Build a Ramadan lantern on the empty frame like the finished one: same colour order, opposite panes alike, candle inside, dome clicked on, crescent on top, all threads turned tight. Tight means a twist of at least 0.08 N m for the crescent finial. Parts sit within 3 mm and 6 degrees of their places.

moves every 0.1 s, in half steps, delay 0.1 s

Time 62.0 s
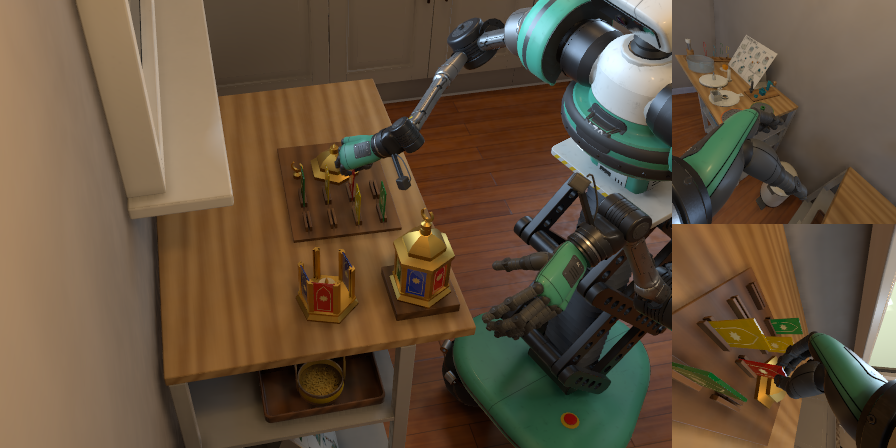C544 R507802602490582556401499483000t515539624i523553625m506552626r490540564l479539557e579746652 L559729442421558518525503597096t515512623i521394624m504394625r487393622l472396602e649772475

R499456498i499495498m499492496r500500497l501501497
R497438488497496499500i499496499r500500497
R496426476496490500500m499493497r500500497l500500498
R492420460496480500500m500494497r500500497l500500498e480470504
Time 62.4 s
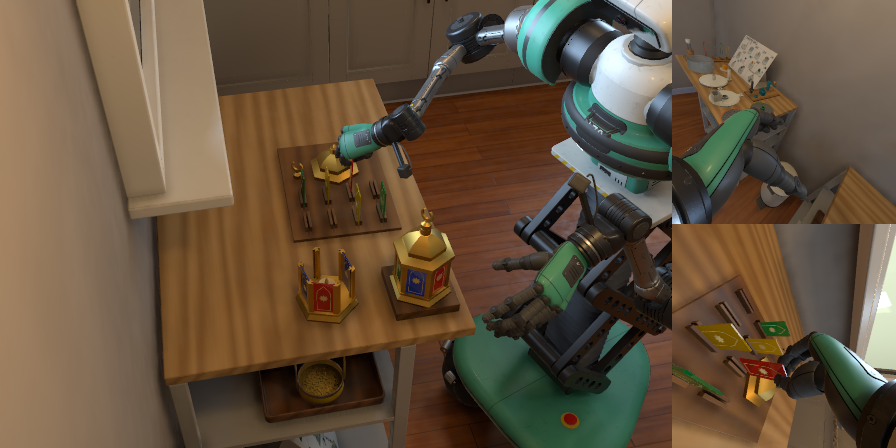C544 R506792601489583555402499481000t515539624i523554625m506551625r490540561l479540554e577743653 L559728442421558518525503597096t515512623i521394624m504394625r487393622l472396602e649772475

R490422444493472499500e476474499
R486430424490462498500
R484440409490454498500t500510497i499495498r500501498l500501499
R480450398488448496500
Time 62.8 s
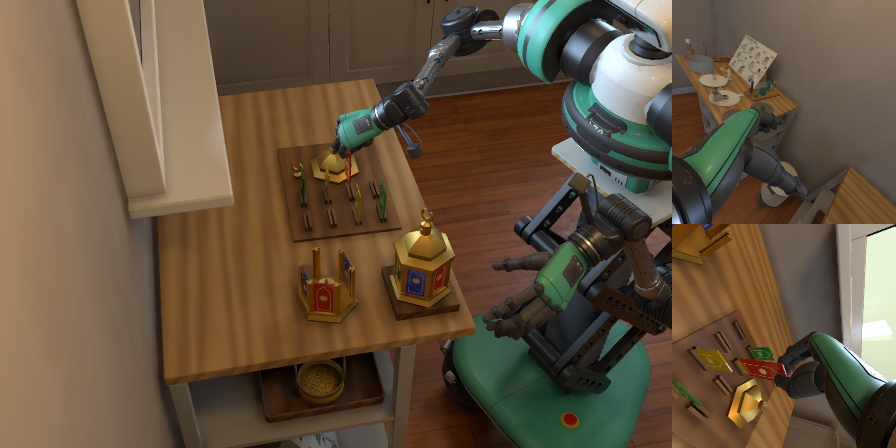C544 R504777587478585547409498459000t516539624i523554625m507551626r491540558l479540553e573738653 L559729442421558518525503597096t515512623i521394624m504394625r487393622l472396602e649772475

R479460392488444496500
R478470388487442495500r499501499l500501499
R477478386486440493500
R474488385485440491500
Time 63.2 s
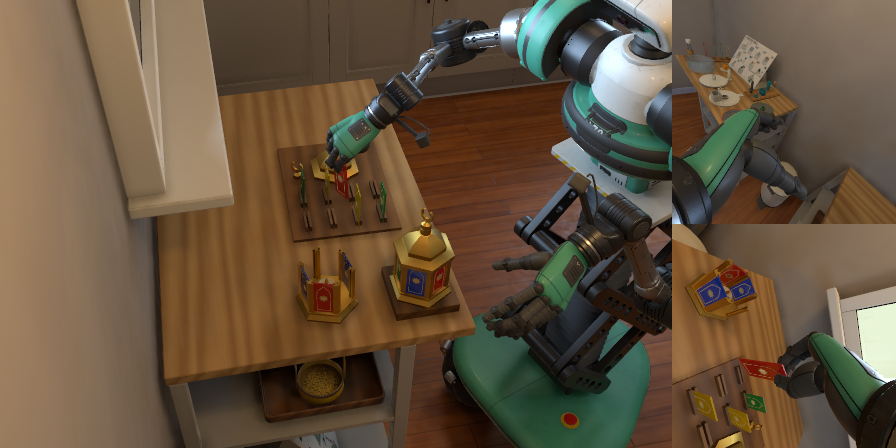C544 R498768561464590526436497424000t515539624i523553625m507551626r490541556l478541551e565743643 L559728442421558518525503597096t515512623i521394624m504394625r487393622l472396602e649772475

R475496387485440491500r500502499
R477506393488444492500
R480514404490450491500
R484518424491460493500
